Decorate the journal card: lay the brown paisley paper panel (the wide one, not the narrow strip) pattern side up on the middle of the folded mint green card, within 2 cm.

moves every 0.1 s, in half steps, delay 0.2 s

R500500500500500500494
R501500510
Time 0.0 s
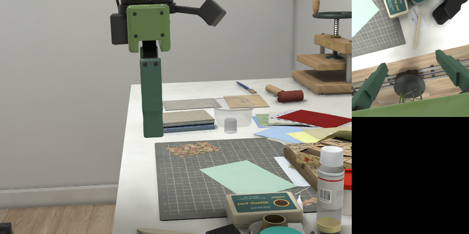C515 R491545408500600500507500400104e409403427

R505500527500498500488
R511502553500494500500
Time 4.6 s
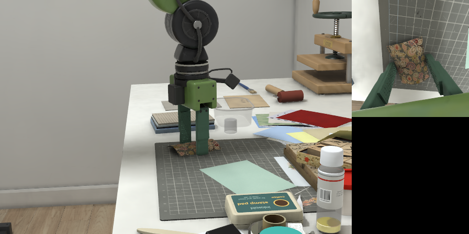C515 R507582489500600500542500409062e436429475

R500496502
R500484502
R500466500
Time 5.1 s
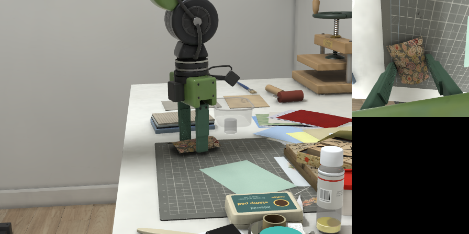C515 R507580489500600500542500409062e435428476

hold
hold
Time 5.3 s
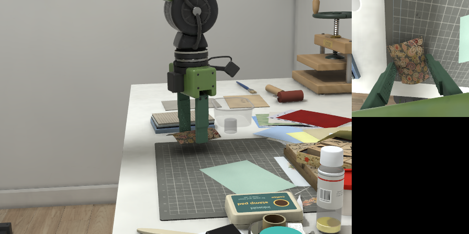C515 R507576489500600500542500409062e433425475

hold
R508494485
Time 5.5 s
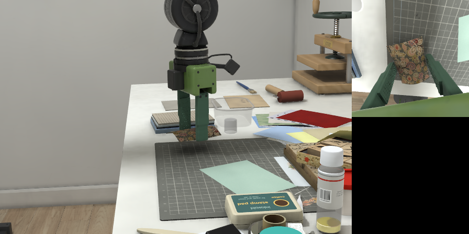C515 R507575489500600500542500409062e432425475

R515490467
R528486443
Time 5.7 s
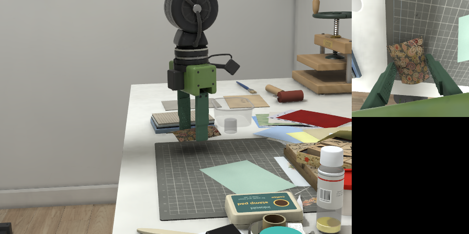C515 R507575489500600500542500409062e432425475

R540486424
R545492412
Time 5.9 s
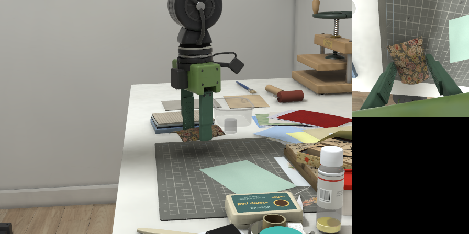C515 R509574484500600500542500409062e433424473

R546500410
R546508410
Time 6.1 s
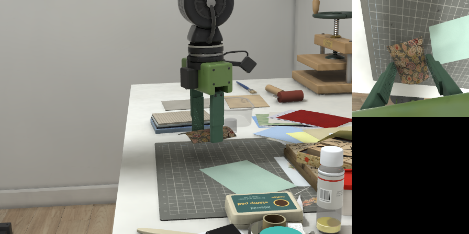C515 R514572475500600500542500409062e434425467

R543516412
R538528426500498500500
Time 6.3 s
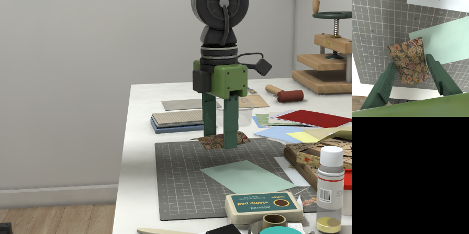C515 R519573465500600500542500409062e437427461

R530536443
R516534465
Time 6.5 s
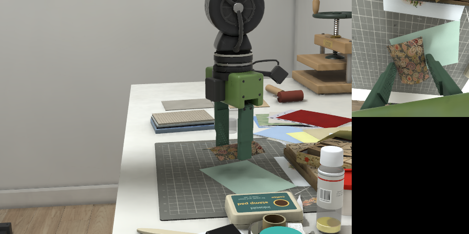C515 R524575455500600500542500409062e440431455

R508524485
R502512496
